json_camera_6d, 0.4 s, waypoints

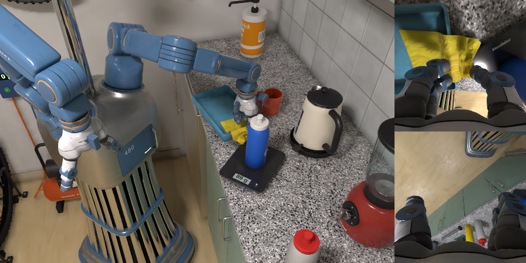R -243 71 780, 3 75 66, 56 -56 61, 115, tips 0 -72 116, 15 70 117, -15 70 117. L 183 -37 1299, 6 78 62, 42 54 -73, 29, tips 0 26 116, 15 -25 117, -15 -25 117. Camera 1826, -3 -75 -66
{"right": {"position": [-0.243, 0.071, 0.780], "rotation": [-0.826, -0.353, 0.438, 0.562, -0.563, 0.606], "gripper": 0.115, "thumb": [0.000, -0.072, 0.116], "index": [0.015, 0.070, 0.117], "middle": [-0.015, 0.070, 0.117]}, "left": {"position": [0.183, -0.037, 1.299], "rotation": [0.905, -0.302, 0.298, 0.421, 0.545, -0.725], "gripper": 0.029, "thumb": [0.000, 0.026, 0.116], "index": [0.015, -0.025, 0.117], "middle": [-0.015, -0.025, 0.117]}}

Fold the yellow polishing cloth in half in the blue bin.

{"right": {"position": [-0.243, 0.071, 0.780], "rotation": [-0.826, -0.353, 0.439, 0.562, -0.563, 0.606], "gripper": 0.115, "thumb": [0.000, -0.072, 0.116], "index": [0.015, 0.070, 0.117], "middle": [-0.015, 0.070, 0.117]}, "left": {"position": [0.171, -0.071, 1.322], "rotation": [0.906, -0.300, 0.298, 0.418, 0.529, -0.738], "gripper": 0.030, "thumb": [0.000, 0.028, 0.115], "index": [0.015, -0.026, 0.117], "middle": [-0.015, -0.025, 0.118]}}
